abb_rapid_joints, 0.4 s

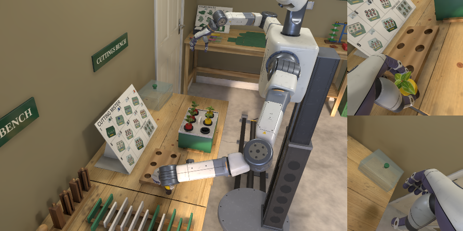R joints 101 85 -96 119 -108 64 -141, 500 -383 1181, 0 0 -100, 100 0 0, 65, tips 15 7 125, 21 87 125, 4 87 125, -12 88 122, -27 88 109. L joints 10 55 -18 66 104 -65 -67, 454 448 860, -14 -22 -97, -72 69 -5, 30, tips 15 -23 125, 24 -67 126, 6 -67 125, -10 -40 65, -21 -39 58. Torso joints 841. Base. Camera 227 1280 1771, 21 -81 -54, -96 -26 2
T_ROB_R: MoveAbsJ [101.3,84.7,-95.5,118.9,-108.4,64.3,-141.4], vmax, fine, tool0;
T_ROB_R: g_MoveTo 65.1;
T_ROB_R: Set_thumb [14.5,7.0,124.8];
T_ROB_R: Set_index [21.0,86.9,125.2];
T_ROB_R: Set_middle [4.1,87.4,125.4];
T_ROB_R: Set_ring [-12.4,87.9,121.7];
T_ROB_R: Set_little [-27.3,88.3,109.5];
T_ROB_L: MoveAbsJ [10.1,54.7,-17.5,65.5,103.9,-65.4,-67.1], vmax, fine, tool0;
T_ROB_L: g_MoveTo 29.5;
T_ROB_L: Set_thumb [15.1,-22.6,124.7];
T_ROB_L: Set_index [24.0,-66.8,125.6];
T_ROB_L: Set_middle [5.9,-67.4,125.3];
T_ROB_L: Set_ring [-9.8,-40.1,64.9];
T_ROB_L: Set_little [-21.1,-39.4,58.4];
Set_torso [841.0];
Set_base [0.0,0.0,0.0];

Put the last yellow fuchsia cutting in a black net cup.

T_ROB_R: MoveAbsJ [101.3,84.8,-95.5,119.0,-108.4,64.3,-141.5], vmax, fine, tool0;
T_ROB_R: Set_thumb [14.6,6.7,124.8];
T_ROB_R: Set_middle [4.0,87.5,125.4];
T_ROB_R: Set_ring [-12.5,87.7,121.7];
T_ROB_R: Set_little [-27.7,90.0,109.4];
T_ROB_L: MoveAbsJ [8.8,57.1,-16.4,69.6,104.6,-65.5,-64.0], vmax, fine, tool0;
T_ROB_L: g_MoveTo 13.8;
T_ROB_L: Set_thumb [16.2,-39.2,121.5];
T_ROB_L: Set_index [22.9,-57.8,123.6];
T_ROB_L: Set_middle [6.0,-59.3,123.0];
T_ROB_L: Set_ring [-9.7,-40.0,60.7];
T_ROB_L: Set_little [-20.1,-39.4,55.4];
Set_base [0.0,-0.1,0.0];
